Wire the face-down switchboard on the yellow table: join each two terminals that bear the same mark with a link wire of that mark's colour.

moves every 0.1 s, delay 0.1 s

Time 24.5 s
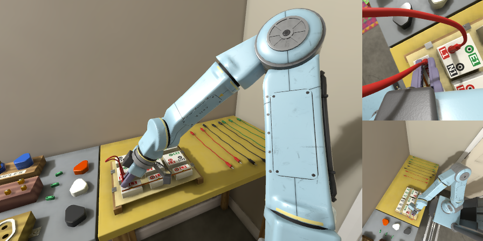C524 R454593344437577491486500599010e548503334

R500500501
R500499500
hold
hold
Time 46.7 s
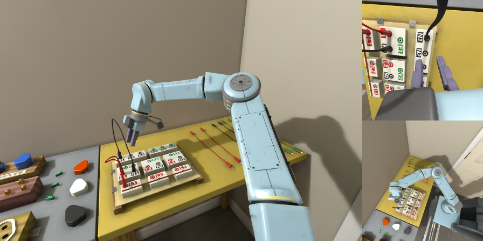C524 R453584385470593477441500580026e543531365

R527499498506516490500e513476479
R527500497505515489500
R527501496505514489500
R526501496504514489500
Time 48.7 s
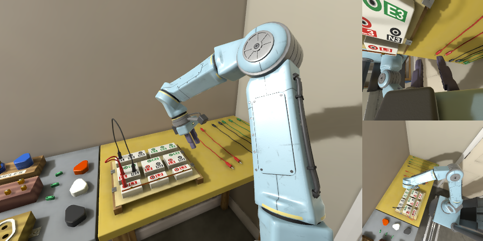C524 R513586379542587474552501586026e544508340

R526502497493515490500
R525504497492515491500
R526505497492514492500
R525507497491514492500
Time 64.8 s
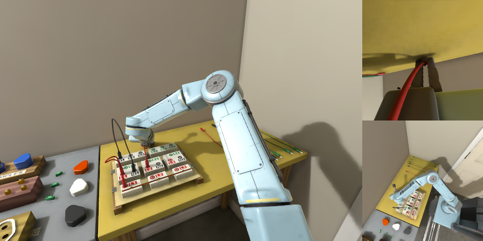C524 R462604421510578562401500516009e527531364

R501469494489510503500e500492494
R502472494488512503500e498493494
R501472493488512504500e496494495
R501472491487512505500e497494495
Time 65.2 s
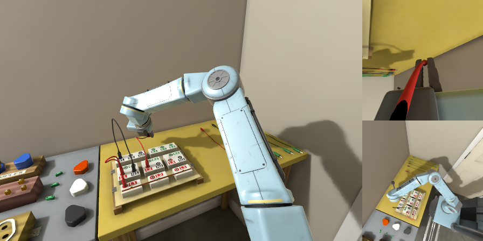C524 R463591418515588545405499532009e527528361

R502475487488512505500e499494495
R502478483488513505500
R503481479488513506500
R504484476489512507500
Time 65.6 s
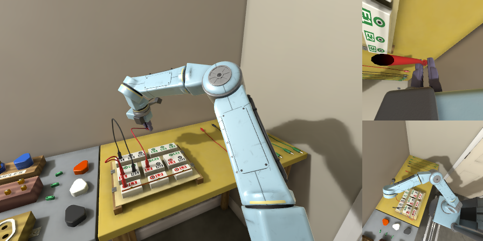C524 R464581411514596525413500550009e528525359

R504489473489512507500
R504493471489513508500
R504497471490513509500e522497498
R505499470490513509500e525499499
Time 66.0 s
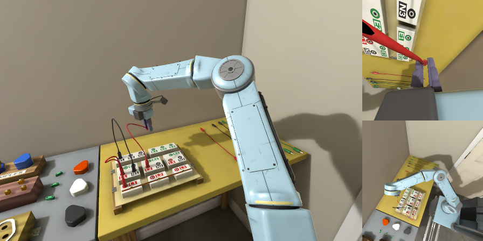C524 R466577398505600507424499565009e536522357

R504501470490512509500e526500499
R503500470491512510500
R504500470492512510500
R504500470492512511500
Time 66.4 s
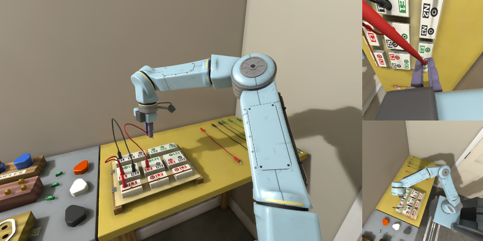C524 R469577385491599493438500578009e548521356

R503500471492512511500
R503500471493513512500e533505496
R503501470494513512500
R504501470494512512500
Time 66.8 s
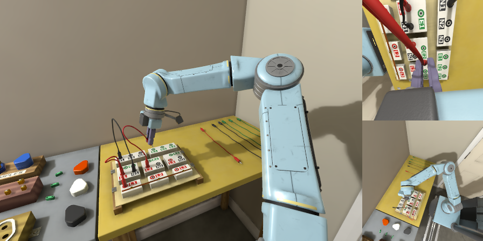C524 R471578372472595486454499589009e562522354

R503501471495512512500
R504502471495512512500
R503504471496512513500
R503507473497512513500
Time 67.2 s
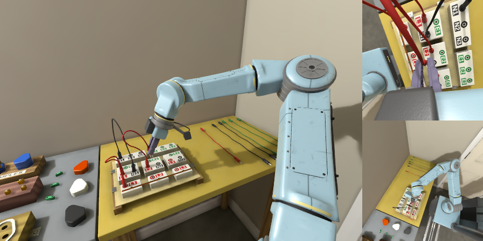C524 R472579359452587486472500596009e576523349

R502513478497512513500
R501518486498511512500e518505493
R501513493498507507500
hold
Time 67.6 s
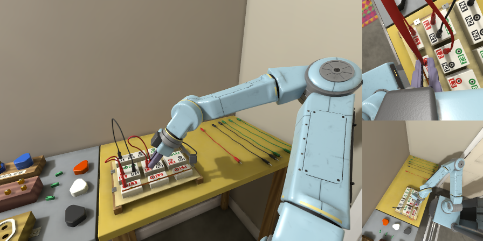C524 R473585352438578491487500599009e584525346

R499500500500500500500
hold
R500501500
R499507500
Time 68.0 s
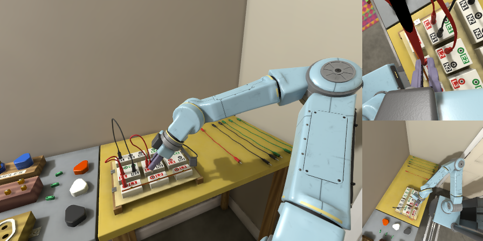C524 R473585352438578491487500599009e583525346

R498512500
R498514500
R500513500
hold
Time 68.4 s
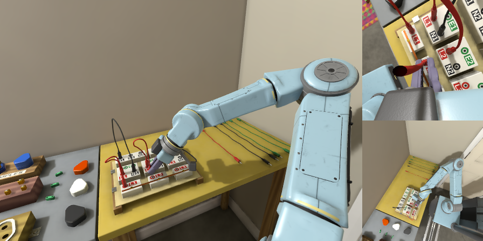C524 R473590352437578491487500599009e582525347

R500503500
hold
hold
R500505500
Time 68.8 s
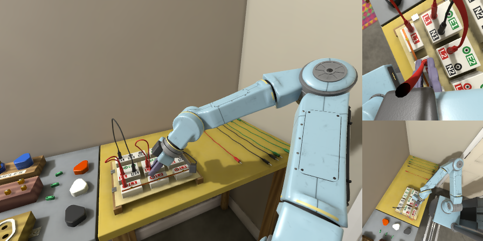C524 R473591352437577491487500599009e581525347

R500509500
R500511500
R500512500
R500511500
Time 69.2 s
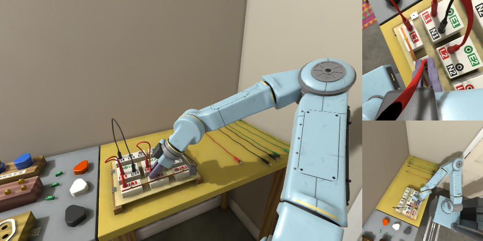C524 R473593352436577492487500599009e581525348

hold
R499505500
R499500500
R499499500
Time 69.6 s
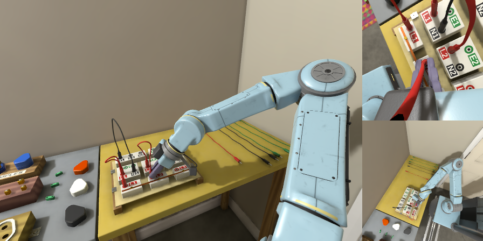C524 R473593352437577491487500599009e581525348

hold
hold
R500500499
R500502499500500500513
hold
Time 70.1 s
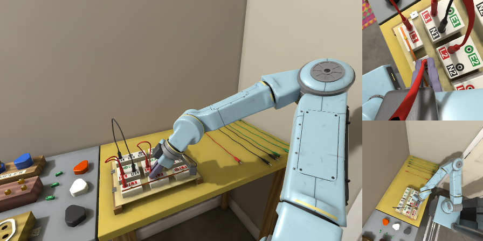C524 R473593352437577492487500599009e581525348

R500502499500500499500
hold
R502498500500500499500
R511488499500503496500
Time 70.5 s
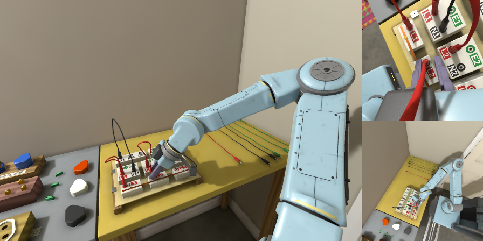C524 R473593352438578492487500599022e581524347

R521478499501506493505
R530479502501509489500
R535485507499511486500
R537491510499511485500
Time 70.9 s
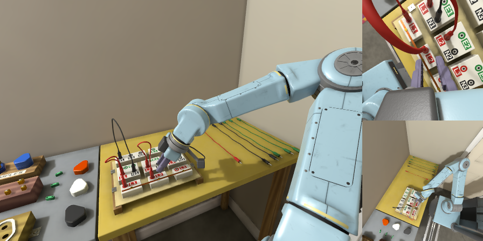C524 R483586353448585499498500600027e586516333

R538496511499511485500
R538500511498511485500e498487476
R539501512497512485500e495488479
R540502513496512484500e492487481
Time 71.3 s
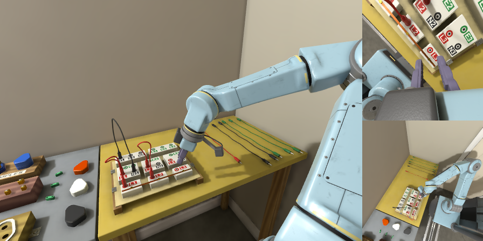C524 R500584358468595505515500599027e586510321

R540502513496512484500
R539502513496512485500
R539501512495512486500
R539502513494512486500
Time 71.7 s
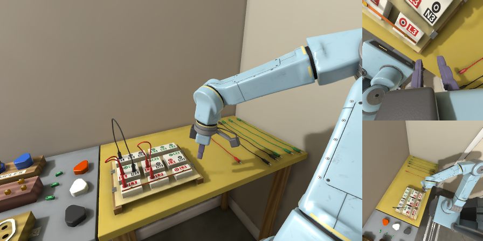C524 R516584364491600503533500595027e581505315

R539502513493512486500
R539501512493511486500
R539501512493511486500e489498509
R539502512492512486500e493502515
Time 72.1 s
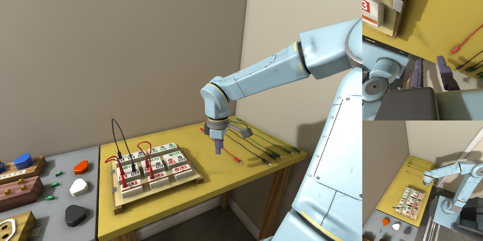C524 R533585370511599493549500587027e575503316

R539502513491512487500
R538502513490511488500
R539502513490511488500
R538502513490511489500
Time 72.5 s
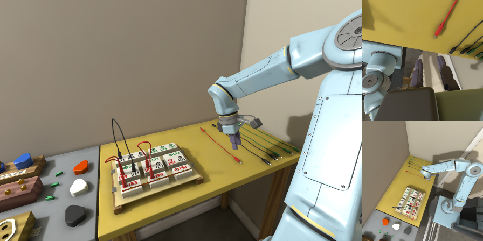C524 R550585376527594477564501577027e574505324

R539502513489512489500e504515525
R539502513488512489500e505517527
R538502512488511490500e503517527
R537505512488511491500e501518528
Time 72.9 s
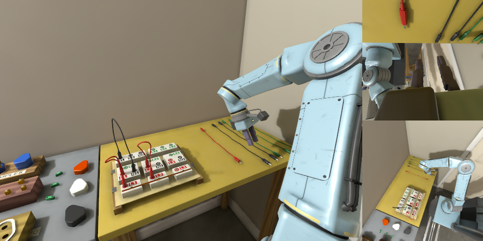C524 R567586382535583456577501564027e575512335

R537508512488511491500e501522529
R536513512487511492500e501526532
R533517511487511493500e501528533
R528523510487511493500e501532534
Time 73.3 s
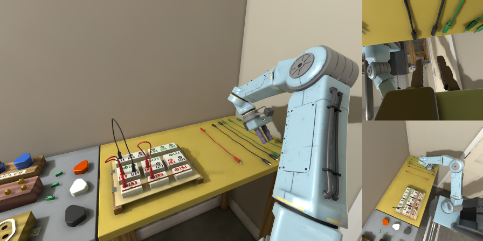C524 R582590387536568436587501549027e575523349

R521525507488510494500e500532531
R512517504492506496500
hold
hold
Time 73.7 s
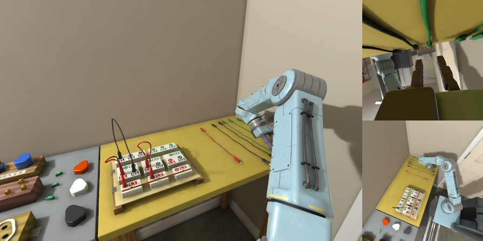C524 R590598390532556423592500538027e574532358

R506509498500500500494
R510518496
R508518496
R502513498
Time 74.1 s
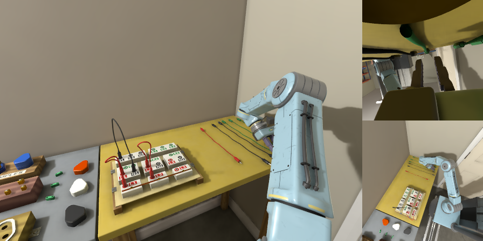C524 R593603389532555423592500538021e577534358

R500507500
hold
hold
R501502500501500501490
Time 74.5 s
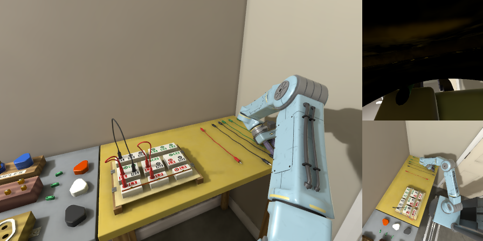C524 R593605389532555423592500538021e578535358

R501502500501500501490
R500502500500500500479
hold
hold
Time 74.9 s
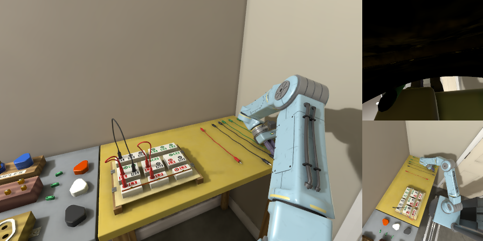C524 R593605389532556423592499538010e578535358

hold
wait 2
R495486500505500503500
R490469501511499505500e504475476
R485460501515499506500
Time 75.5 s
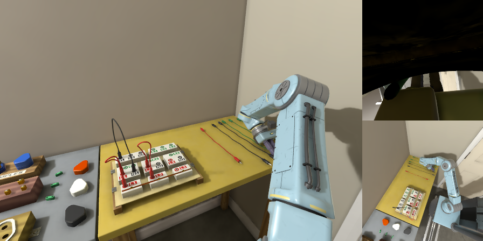C524 R592601389531560426592500539010e579530354

R479462503517498507500
R469469504517497507500
R461476505518496507500
R455487507517496508500e500484479
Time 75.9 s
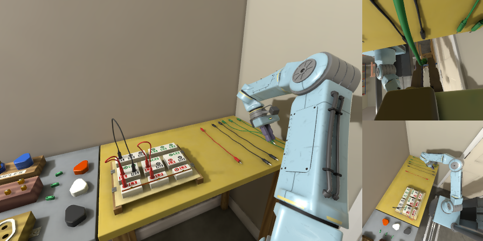C524 R580586390526580445591500542010e578517341

R452494507517495508500e502489484
R452500508516494508500
R449501508516493509500
R448501508515492509500
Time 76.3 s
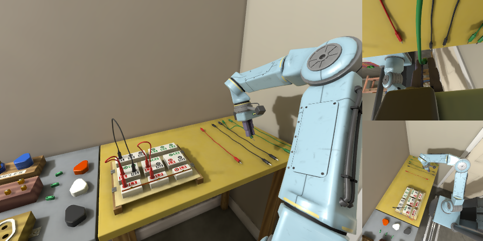C524 R559584393518593469586500550010e578513335

R448501507515492509500e500498496
R447501508514491510500e501501500
R448501508513490510500e500502504
R446501509512488510500e498504508
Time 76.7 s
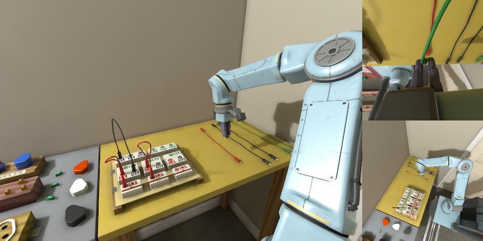C524 R536584395507599491579500561010e577513335

R447501508512487510500e497506511
R447501509511487510500e496508514
R447501509509486510500e494510518
R448502509508485510500e493512521
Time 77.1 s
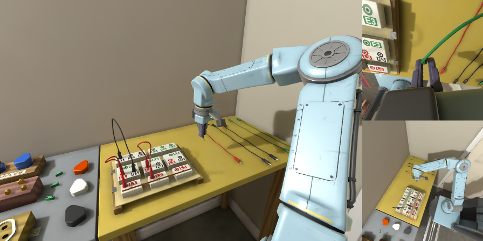C524 R512584398492599507566500575010e574516341

R448501508508485510500e491514523
R449501508507484509500e489516525
R450501508505483509500
R450501509504483509500
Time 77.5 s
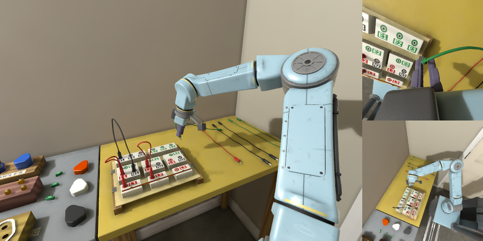C524 R489584400475596513546500589010e569522351

R452501508504483508500
R453501508503483507500
R454501508502483507500e478526529
R455501506501482507500
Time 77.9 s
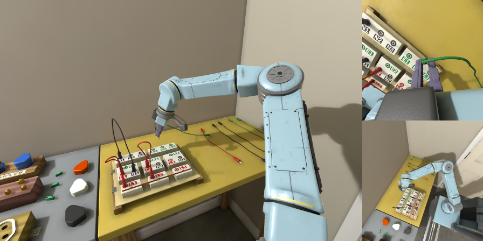C524 R468584403461592508521500598010e559532363

R456501503501482507500
R459501493501482506500
R465501483501481505500
R478500471500481504500
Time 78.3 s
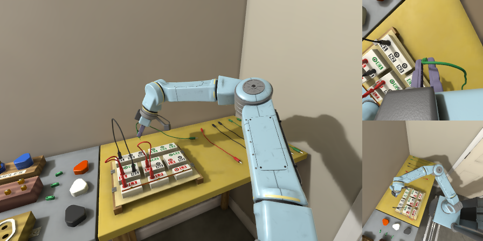C524 R449584401451587497493500600010e548540371

R490500463499481504500e503510505
R500500460499482504500e510510504
R504501461499482503500e511509503
R506500461499481502500e509508503
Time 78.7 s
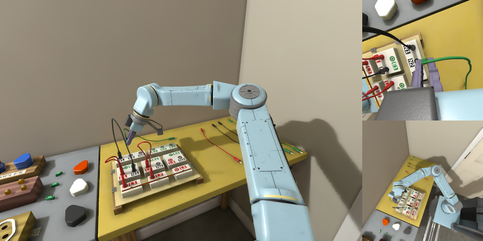C524 R446585385450584482465500594010e551544372

R506500462499480501500
R506501463499480501500
R505501467499483501500
R503500481499490501500
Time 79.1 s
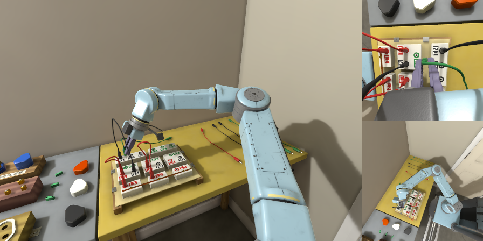C524 R449585369456583467439499579010e552546373

R501500494
R500500500
hold
hold
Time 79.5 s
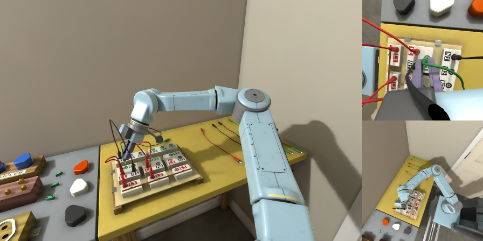C524 R450585365457583464435500576010e552546373

hold
hold
R499506500
R498512500
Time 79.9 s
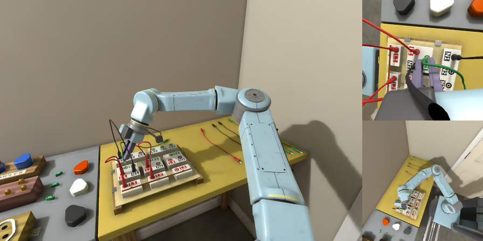C524 R450585365457583464435500576010e552547374

R498514500
R500513500
R500512500
R500511500
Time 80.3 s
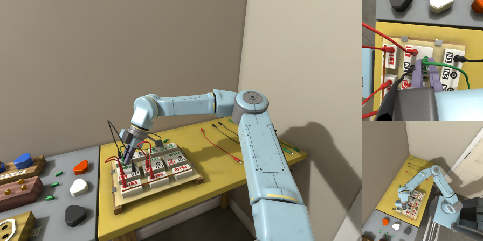C524 R449591365457583464435499576010e552549375

R500511500
R500512500e499508504
R500510500
hold
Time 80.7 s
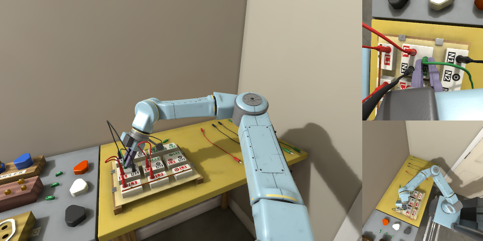C524 R449593365456582464435499576010e553551376

R500504500
R500499500
R500498500
hold
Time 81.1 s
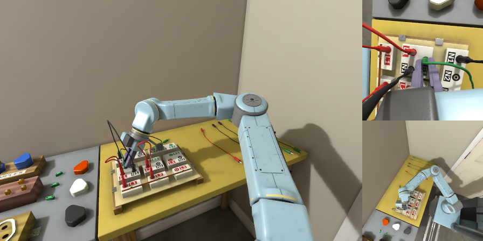C524 R449593365457583463435500576010e552551375

hold
hold
R501500499
R501501498500500500512
hold
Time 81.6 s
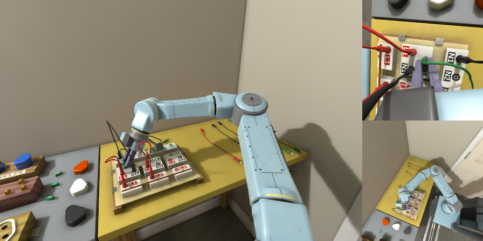C524 R449593365457583464435499576010e552550375

hold
hold
R502498501
R509486505
